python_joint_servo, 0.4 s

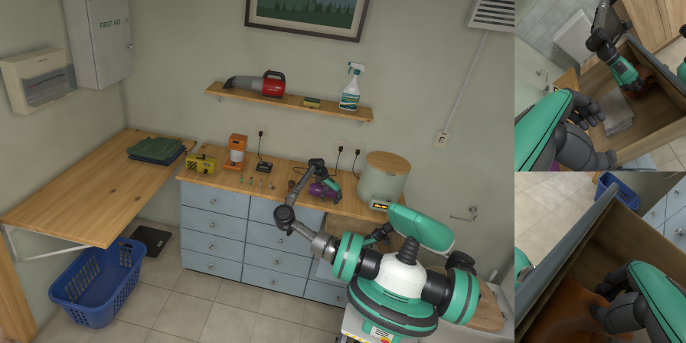R joints 90 13 -85 90 93 -67 -27, 427 125 769, -6 -14 -99, -20 97 -13, 3, tips 17 41 123, 21 59 126, 3 58 126, -13 51 121, -28 54 109. L joints 99 78 -56 91 122 -97 -53, 473 361 1009, 1 0 -100, -24 97 0, 43, tips 15 -18 124, 21 -76 125, 4 -76 125, -12 -77 122, -28 -79 109. Torso joints 142. Base. Camera -1010 222 2011, 80 30 -52, 40 -91 10
right.servo_j([1.579, 0.225, -1.488, 1.566, 1.625, -1.162, -0.477])
right.gripper.move(0.003)
right.move_thumb(0.017, 0.041, 0.123)
right.move_index(0.021, 0.059, 0.126)
right.move_middle(0.003, 0.058, 0.126)
right.move_ring(-0.013, 0.051, 0.121)
right.move_little(-0.028, 0.054, 0.109)
left.servo_j([1.720, 1.363, -0.975, 1.597, 2.129, -1.699, -0.933])
left.gripper.move(0.043)
left.move_thumb(0.015, -0.018, 0.124)
left.move_index(0.021, -0.076, 0.125)
left.move_middle(0.004, -0.076, 0.125)
left.move_ring(-0.012, -0.077, 0.122)
left.move_little(-0.028, -0.079, 0.109)
torso.move(0.142)
base.move(0.000, 0.000, 0.000)

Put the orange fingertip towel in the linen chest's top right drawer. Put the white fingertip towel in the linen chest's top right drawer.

right.servo_j([1.566, 0.102, -1.535, 1.431, 1.624, -1.148, -0.472])
right.gripper.move(0.000)
right.move_thumb(0.018, 0.068, 0.110)
right.move_index(0.020, 0.041, 0.118)
right.move_middle(0.004, 0.048, 0.121)
right.move_ring(-0.013, 0.052, 0.121)
left.servo_j([1.721, 1.363, -0.974, 1.597, 2.130, -1.700, -0.933])
left.gripper.move(0.044)
left.move_little(-0.028, -0.078, 0.109)
